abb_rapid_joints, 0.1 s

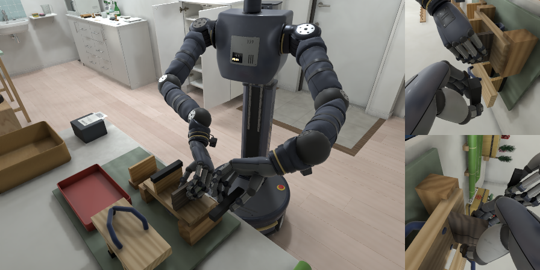R joints 64 1 -72 63 -164 42 163, 727 95 126, 78 -23 -58, 29 96 0, 37, tips 15 21 124, 21 73 125, 4 73 125, -12 73 122, -28 75 109. L joints 66 30 -39 46 -79 67 51, 762 236 190, 77 -22 -60, 28 96 0, 16, tips 15 -31 125, 21 -62 125, 4 -62 125, -12 -74 122, -28 -75 109. Torso joints 686. Base. Camera 1143 418 661, -70 -44 -55, -50 86 -5
T_ROB_R: MoveAbsJ [64.0,1.4,-71.8,63.4,-163.7,42.1,162.9], vmax, fine, tool0;
T_ROB_R: g_MoveTo 36.9;
T_ROB_R: Set_thumb [14.8,21.0,124.4];
T_ROB_R: Set_index [21.0,72.8,125.2];
T_ROB_R: Set_middle [4.1,72.8,124.9];
T_ROB_R: Set_ring [-12.4,73.3,121.7];
T_ROB_R: Set_little [-27.6,75.2,109.4];
T_ROB_L: MoveAbsJ [65.9,29.9,-39.4,46.1,-78.9,67.1,50.7], vmax, fine, tool0;
T_ROB_L: g_MoveTo 15.8;
T_ROB_L: Set_thumb [15.4,-31.0,124.8];
T_ROB_L: Set_index [21.2,-61.6,125.3];
T_ROB_L: Set_middle [4.0,-62.0,125.3];
T_ROB_L: Set_ring [-12.5,-73.5,121.7];
T_ROB_L: Set_little [-27.6,-75.3,109.4];
Set_torso [685.5];
Set_base [0.0,0.0,0.0];

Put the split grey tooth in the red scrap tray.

T_ROB_R: MoveAbsJ [64.0,1.4,-71.8,63.5,-163.7,42.2,163.0], vmax, fine, tool0;
T_ROB_R: g_MoveTo 32.2;
T_ROB_R: Set_thumb [14.8,25.0,124.4];
T_ROB_R: Set_index [21.0,69.8,125.2];
T_ROB_R: Set_middle [4.1,69.8,124.9];
T_ROB_R: Set_ring [-12.4,68.3,121.7];
T_ROB_R: Set_little [-27.6,72.3,109.4];
T_ROB_L: g_MoveTo 0.7;
T_ROB_L: Set_thumb [15.1,-35.1,124.1];
T_ROB_L: Set_index [21.0,-59.1,124.6];
T_ROB_L: Set_middle [4.1,-60.3,124.5];
T_ROB_L: Set_ring [-12.5,-73.4,121.7];
T_ROB_L: Set_little [-27.5,-75.1,109.4];
Set_base [0.1,0.0,0.0];
